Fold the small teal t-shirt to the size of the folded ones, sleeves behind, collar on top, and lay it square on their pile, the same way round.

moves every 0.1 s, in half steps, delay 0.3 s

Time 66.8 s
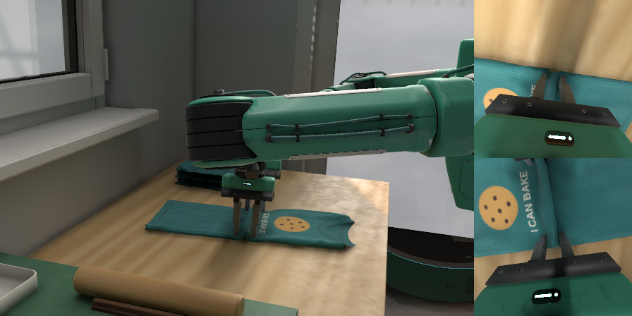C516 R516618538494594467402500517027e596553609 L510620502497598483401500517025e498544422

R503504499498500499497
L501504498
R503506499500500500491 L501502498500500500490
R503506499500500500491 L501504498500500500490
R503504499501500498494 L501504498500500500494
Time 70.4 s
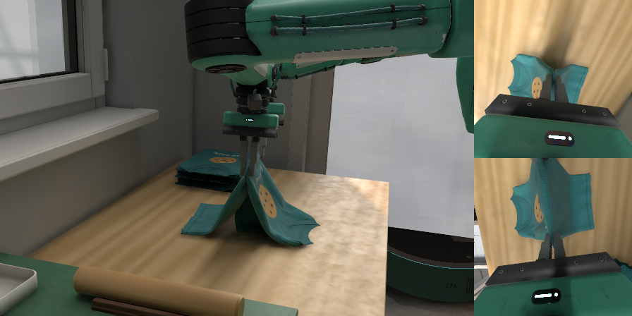C516 R516584538495594467402500518006e596518609 L510585501497598483401500517008e498510422

R503498499
L503498499
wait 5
R503492499 L503492499
R503486499 L503486499
R503480499499500502500 L502480501497500501500
R503476499497500501500 L503476499
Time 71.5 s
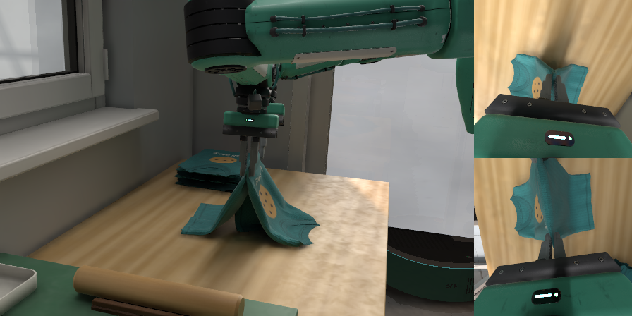C516 R516584538494594467402500517006e596518609 L510585501497599483401500517008e498509422

R502470501 L502470501
R502466501497500501500 L503466499
R503464499 L503464499497500501500
R503462499497498501500 L503464499
R503464499 L502466501
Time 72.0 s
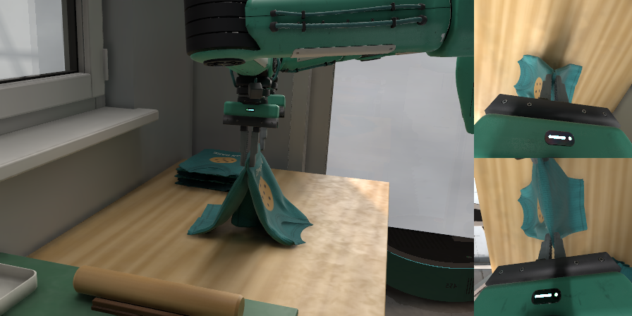C516 R516577538494593465402500518006e597515610 L510577501497598482401500517008e498506422

R503464499497500501500 L502466501
R501464498 L503464499497498501500
R501464498497500501500 L503464499
R503464499 L503464499e499480506
R502464501e497492498 L503464499e500478504
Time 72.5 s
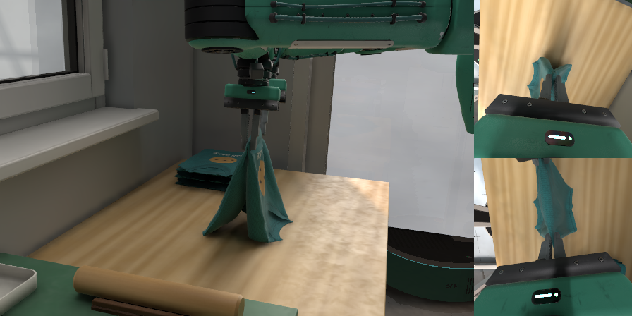C516 R516567538493593463401500517006e597511611 L510568502497598480401500516008e498502422

R502464501497498501500e501484503 L503464499497500501500
R503466499e501482503 L503466499
R503466499497500501500e498490499 L502468501
R501470498e500492500 L502470501
R503476499 L503474499
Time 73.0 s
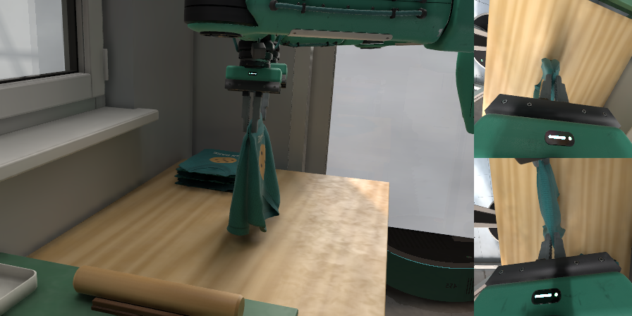C516 R517559538494592461401500516006e598507612 L510560502496598478401500516008e498497423

R503478499 L503480499497500501500
R503482499497500501500 L503484499
R503488499 L503488499
hold
hold
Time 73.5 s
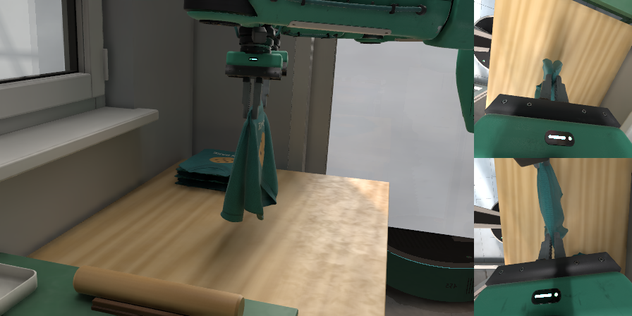C516 R517553538493591460401500516006e598505612 L511554502496597477401500517008e498494423

hold
hold
hold
hold
hold
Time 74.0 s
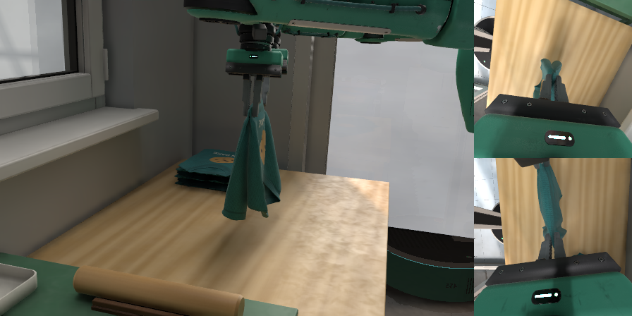C516 R517552538493591460401500516006e598505612 L510553502496597477401500516008e498493423

hold
hold
hold
hold
hold
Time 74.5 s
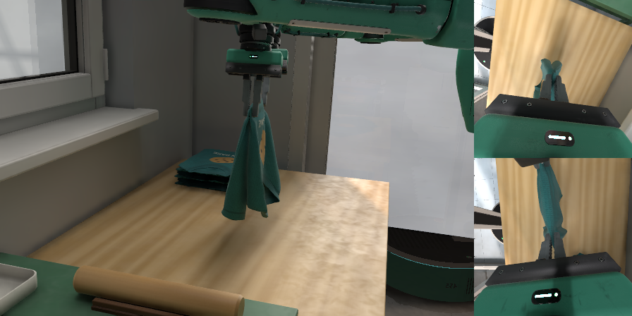C516 R517552538493591460401500516006e598505612 L510553502496597477401500516008e498493423

hold
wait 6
R501498503500502500500 L499498502500502500500
R500498504500504500500 L495498504500504500500
R501498507500506500500 L492496507500506500500
R502496508500508500500 L491496508500508500500
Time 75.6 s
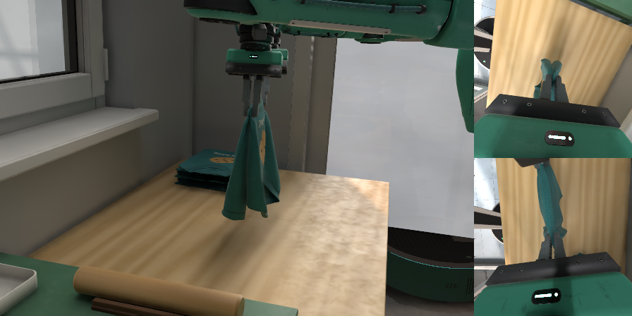C516 R516552538493591460401500517006e598505612 L510553502496597477401500517008e498493423

R502496508499510502500 L490496510500510500500
R502494508499512502500 L488496514500512500500
R501494510500514500500 L485494514499514502500
R500494512497516501500 L484494516497516501500
R500496512497516501500 L480494519497516501500
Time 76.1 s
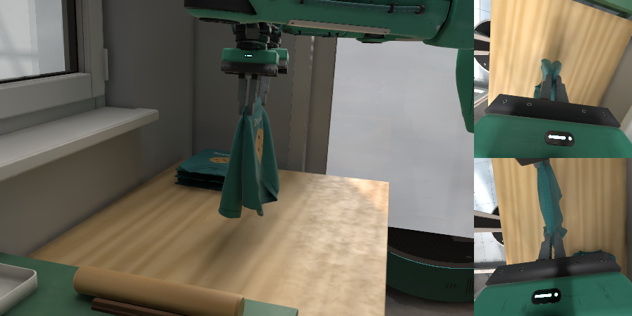C516 R516552540489591460403500525006e600504614 L507553505495597478403500525008e498493425

R501494514499518502500 L478494522499518502500
R501494514499520502500 L476494523499520502500
R501494514497522501500 L475494525499522502500
R499494513497524501490 L473494528498524503500
R498492515499524502500 L472494530496526502500
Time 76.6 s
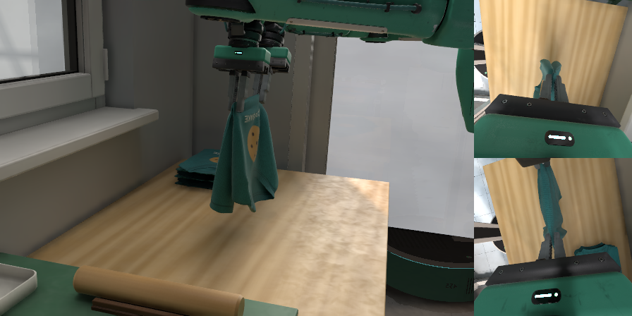C516 R516551544482590461409499541006e604504617 L501552510490597477409500540008e498493431

R498492515499524502500 L473492531497524501500e504490530
R498494512496524502500 L473492531499524502500
R498494512496524502500 L473494531498524503500
R498496512499526502500 L475496532498524503500
R496494511499526502500 L475496532499526502500
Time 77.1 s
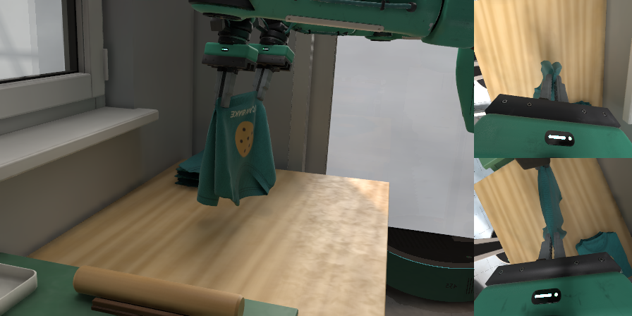C516 R515550548472589464420500560006e608503619 L492551519484596478420500560008e499491438

R497496510499524502500 L475496532499526502500
R497496510499524502500 L475496532499524502500
R494496510498524503500 L474494534498524503500
R494496510498524503500 L476496535500524504500
R495496509499526502500 L476496535501524503500
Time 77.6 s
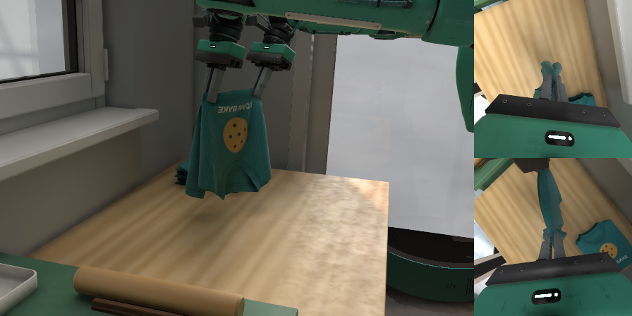C516 R513549551463588470436500577006e611501621 L485550528478596481436500577008e500490446

R493496508499526502500 L477496533499524502500
R492496507500524504500 L479496534498524503500
R492498507500524504500 L480498535500524504500e510494531
R492498507499524502500e493492496 L480498535501526503500e509498533
R492498507499524502500 L480496535501526503500
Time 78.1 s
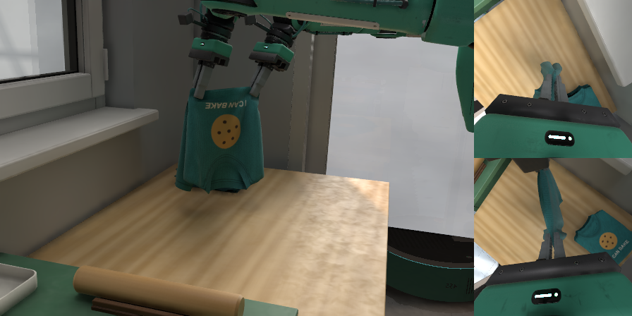C516 R511549554456587477454500589006e611501621 L479549537473595485453500588008e502490453

R489496507501524503500 L480498535501524503500
R489498507501524503500 L480498535500524504500
R489500507501526503500 L482498536500524504500
R490500506500526504500 L484500537501524503500
R488500505500524504500 L482500536501524503500
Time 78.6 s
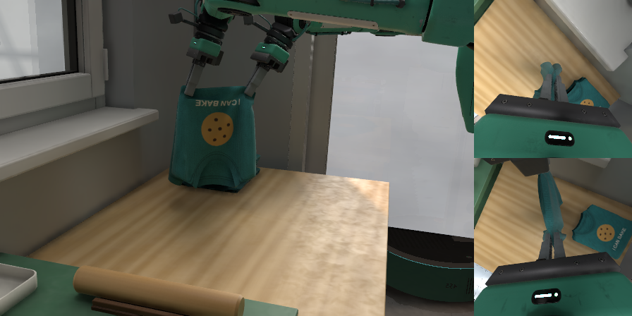C516 R508548556449585487474500597006e610499620 L473550547468594492474500597007e504490460

R486500504501524503500 L485500535501524503500
R486500504501522503500 L487498532500524504500
R488500505501522503500 L488498530500522504500
R488500505501520503500 L489498528501520503500
R488498505501518503500 L491500527502518501500
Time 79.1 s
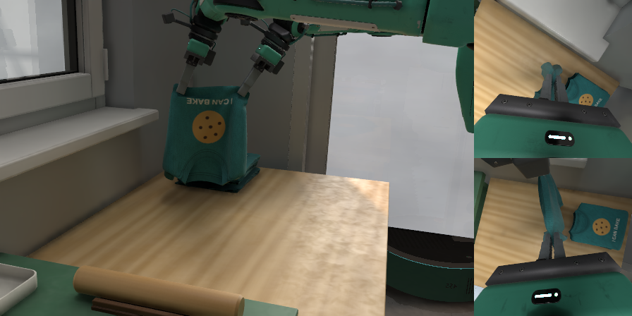C516 R504549558445583500499500600006e606500618 L467550558464593500499500600007e507492467

R489498503499518502500 L492500523501516503500
R490500501501516503500 L493500521501516503500
R492500502502514501500 L494500519501514503500
R492498502502512501500 L495500518501512503500
R493498501499512502500 L496498516502512501500
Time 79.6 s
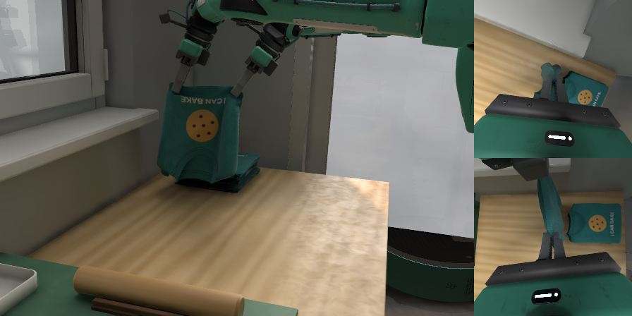C516 R500549560444583508515500599006e602500616 L464550565463593505514500599007e509494472

R495498502499510502500 L498498512500510500500
R495498502502508501500 L497498510499510502500
R495498502502508501500 L498498508501508503500
Re491494495 L500498504502506501500
hold
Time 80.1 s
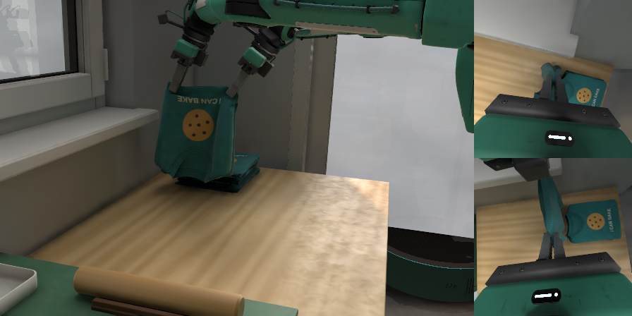C516 R498550561444582514525500597006e599500614 L462551570463592509525500597007e511495476

R502496497500502500500 L503496499
hold
R501498498
L501498498
hold
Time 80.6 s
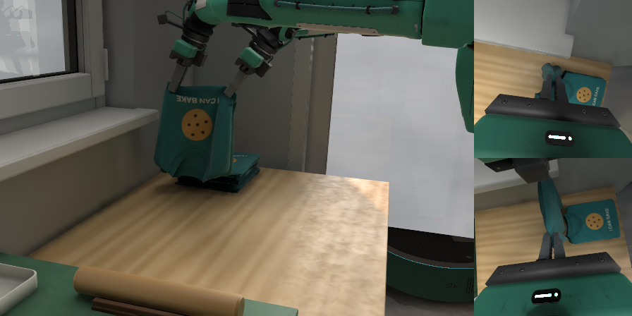C516 R497550561445582516528500596006e598499613 L462551571463592511528500596007e512495476

R502498497
hold
R500498496
hold
hold
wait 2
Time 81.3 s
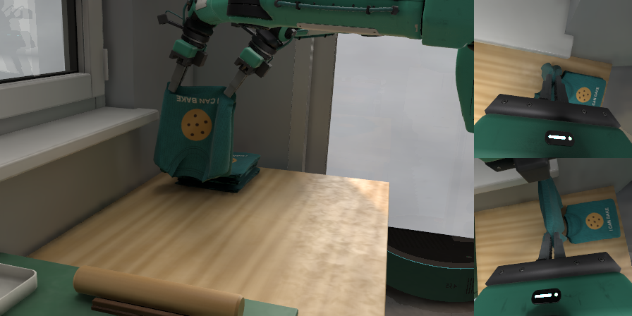C516 R497550561445582516528500596006e598499613 L462551571462592511528500596007e512495477

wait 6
L502498497
R501498494 L500498491 B500500499
R500498491500498500500 L500498488500498500500 B501500497
R501498487 L500496484 B502500495
R498498483500498500500 L497496480500498500500e495492493 B503500494
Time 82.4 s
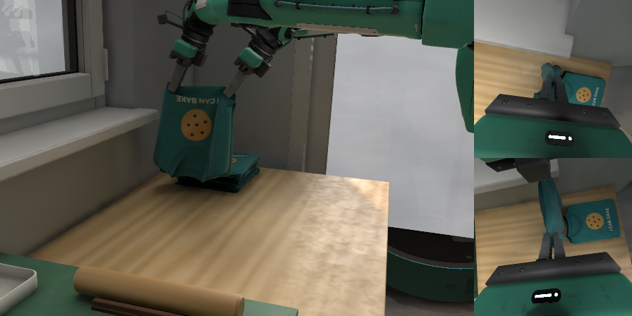C516 R497550561445582516528500596006e598499613 L462551571462592511528500596007e511495476

R497498480 L495498476500498500500e493492487 B503500493
R497496477500496500500 L495498472500496500500e491500483 B503500491
R497496473 L496498466500496500500 B504500490
R494496469501496503500 L496498463500496500500 B505500488
R494498467501494503500 L491498458500494500500 B505500487
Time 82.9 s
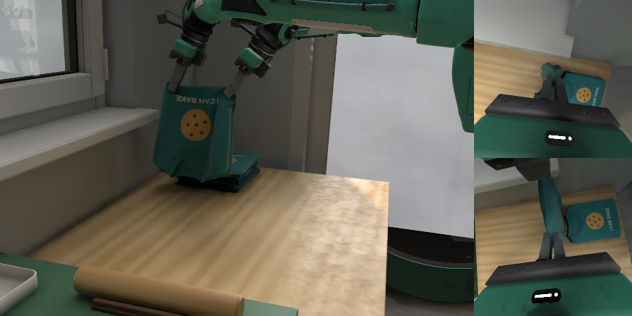C516 R497550561445582516528500596006e598499613 L462551571463592511528500596007e508493475

R495500465500494500500 L491498456500494500500 B506500485
R495498460500494500500 L491496451500494500500 B506500484
R494498458500494500500 L491498451500494500500 B506500483
R492498454500494500500 L491498447500494500500 B507500482
R493496452500492500500 L489496443500492500500 B508500481
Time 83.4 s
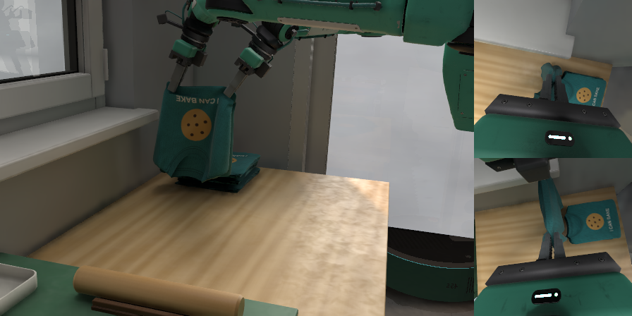C516 R497550561445582516528500596006e598500613 L462551571463592511528500596007e500493474

R491498451500492500500 L487498442500492500500e483492456 B508500480
R492498449500492500500 L489498439500492500500 B508500479
R491496447499492502500 L490496437500492500500 B509500479
R492496445499492502500e472494477 L489498434498492499500 B509500478
R490498444500492500500e473496475 L487500433498492499500 B509500477
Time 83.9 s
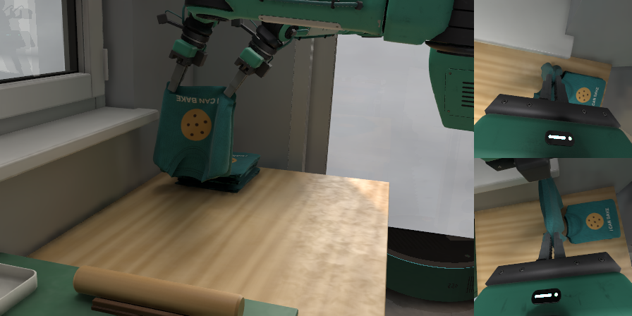C516 R497550561445582516528500596006e598501613 L462551571462592512528499596007e491491472

R490498444500490500500 L487500430500490500500 B509500476
R491498442500490500500 L487496430500490500500 B509500476
R490498441500490500500 L487496430500490500500 B509500476
R491496440500492500500 L487496430499490502500 B510500476
R492496440499492502500 L486498428499490502500e488496447 B510500475
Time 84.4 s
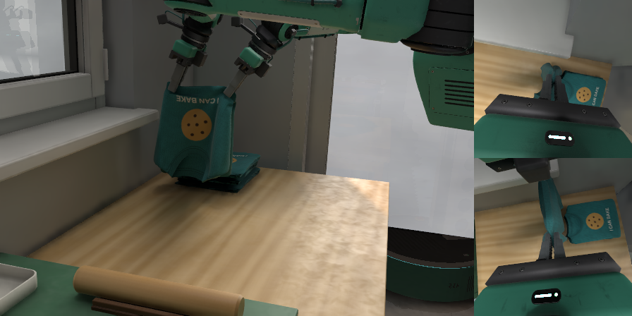C516 R497550561445582516528500596006e599500612 L462551571463592511528499596007e481490472

R491498442499490502500 L486498428500490500500e489494443 B510500475
R491498442500490500500 L488498429498492499500 B510500475
R491496440500490500500 L489498430498492499500 B510500476
R491498442500490500500 L488498431500490500500 B509500476
R491498442500492500500 L487496430500490500500 B509500476
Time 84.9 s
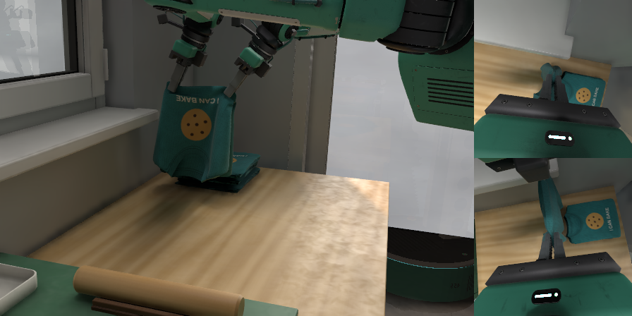C516 R497550561445582516528500596006e599501612 L462551571462592511528499596007e473489473

R492496445499492502500 L487496433500490500500 B509500477
R492496445499492502500 L488498436500492500500 B509500477
R493498448500492500500e474496476 L488498436499492502500 B509500478
R492498449500492500500 L489496439499492502500 B508500479
R492498449500492500500 L491498440500492500500e498498455 B508500479
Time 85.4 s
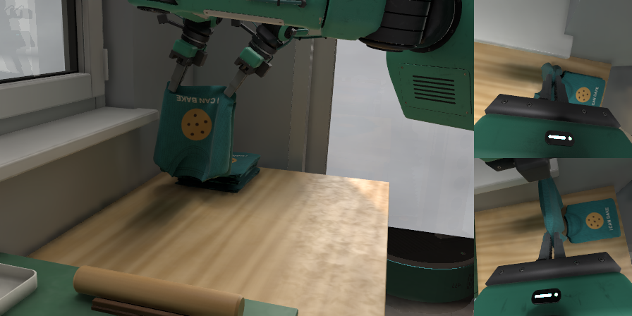C516 R497550561445582516529500596006e600501612 L462551572463592512528499596007e466490475

R494496450499492502500 L491498442500492500500 B508500480
R495496456501492503500 L489498446498492499500 B508500481
R493498459500492500500 L489498450498494499500 B507500483
R495498460500494500500 L492496454500494500500 B506500484
R496496463500494500500 L493496455500494500500 B506500485
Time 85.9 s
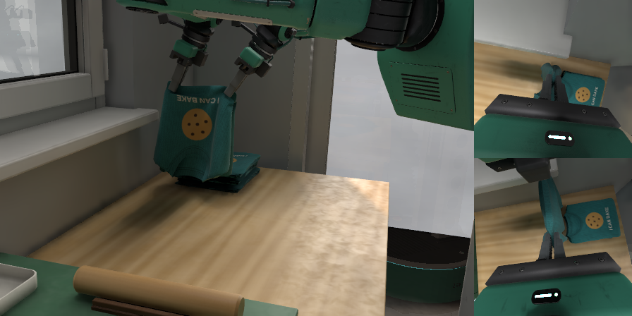C516 R498550561445582516528500596006e600501612 L462551572463592511528500596007e462490476

R497496464 L494496458499494502500 B505500486
R496498470500496500500 L493498464499494502500 B505500487
R497498473500496500500 L495498468 B504500488
R497498477499496502500 L495498472500498500500 B504500490
R498498478 L498498476500496500500 B503500492
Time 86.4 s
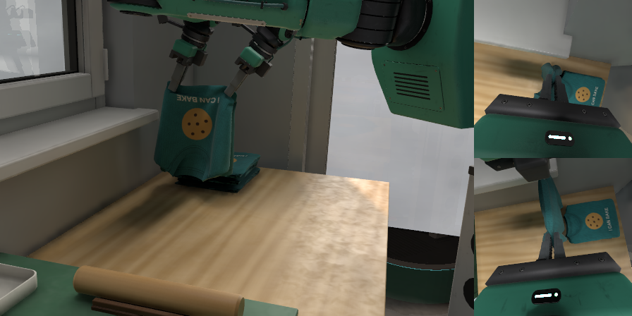C516 R498550561445582517529500596006e601501611 L463551572463592511528500596007e459492477

R501496482502498501500 L500498479 B503501493
R501496487 L500498484 B502501495
R500498491500498500500 L498498487 B502500496
R501498494 L500498491500498500500
L504496498
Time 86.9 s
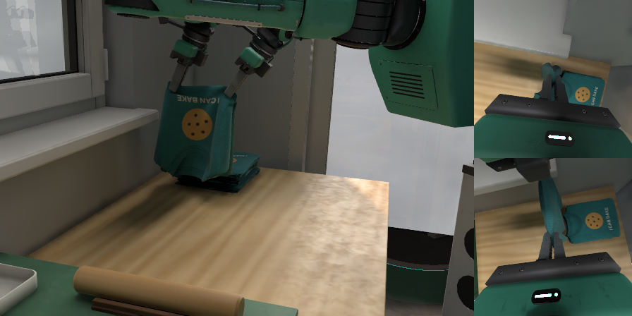C516 R497550562445582517529500596006e601501611 L463551572463592511529500596007e458493477

hold
R504498498
hold
hold
hold
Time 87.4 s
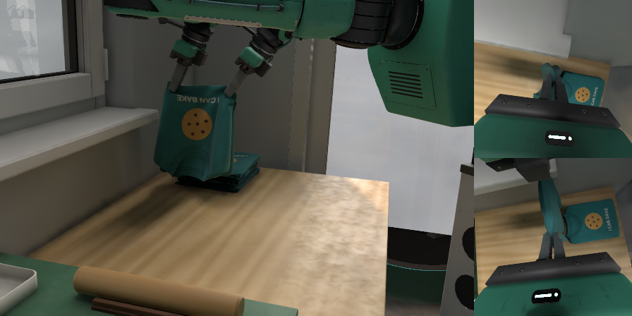C516 R497550562445582517529500596006e601501611 L463551572463592511528500596007e458493478

hold
hold
hold
hold
R503498502499500497500 L504498500499500497500
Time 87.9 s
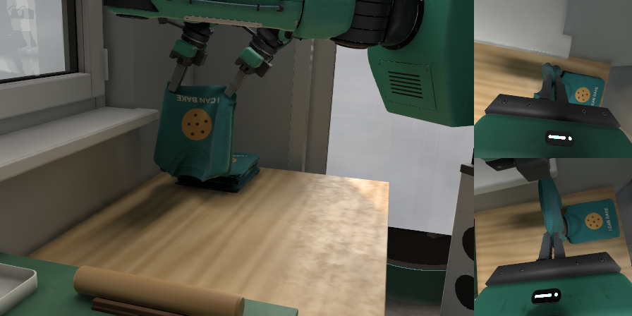C516 R498550562445582517529500596006e601501611 L462551572463592511528500596007e458493478

R505500503 L505500503
R506500506498500495500 L503500506498500495500
R507502508496500491500 L505502507498500492500
R507502511495500488500 L508502509496500491500
R509504512496500486500 L509504512497500489500
R509506517498500487500 L507506516497500489500
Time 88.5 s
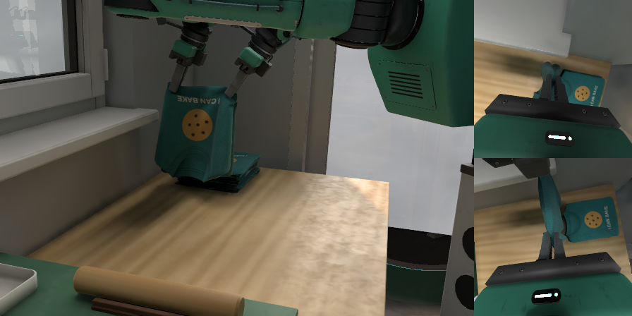C516 R498550563449585515528500596006e601501611 L463552574467594510528500596007e457493479

R509508517498500487500 L509506517497502489500
R510508519497500489500 L510506519497502489500
R511508520496500491500 L510508519498500492500
R511508522497502494500 L511510520498500495500
R511508522496500495500 L511508522498500496500
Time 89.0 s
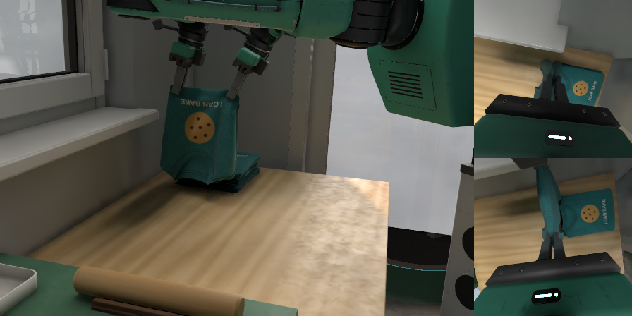C516 R500553568460591512528500596006e601501611 L465554579478597506528500596007e457493484

R511508522496500495500 L511508522497500498500
R511508525496500495500 L511508525497500498500
R511510525 L511510525497500498500
R511510525497500498500 L510508524497500498500
R511510525497500498500 L510508524
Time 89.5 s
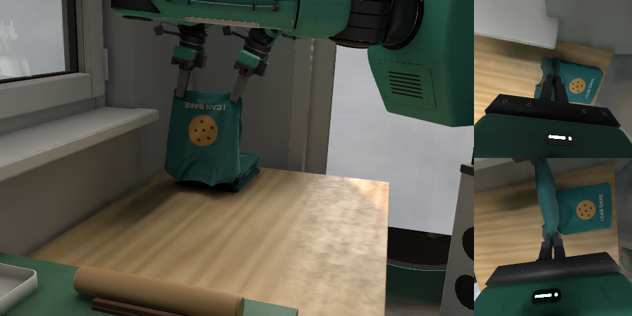C516 R502556575465593508528502596006e604503614 L467557585481598504528502596007e458494492

R511510525496500500500 L511510525497500501500
R511510522496502500500 L511510525496500500500
R511512522 L511512522
R511512522497500501500 L509512521497500501500
R511512522 L509512521496500502500e509500537
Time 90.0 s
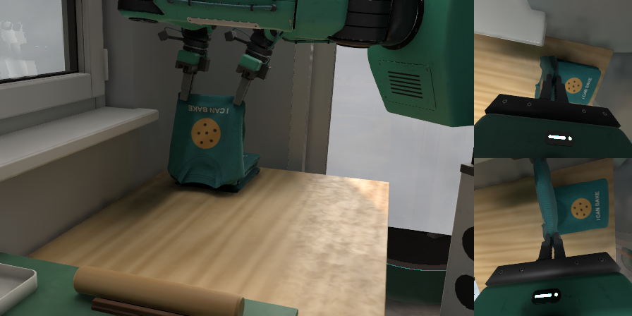C516 R504560582466594505528505596006e608506617 L469561592482598500528505596007e459495501

R509512521497500501500 L511512522e510496535
R511514522496500502500 L511512522499502502500e509502533
R511516522496500502500 L509514521497502501500
R510516519497500501500 L511514522497500501500
R510516519497502501500 L510516519496500502500
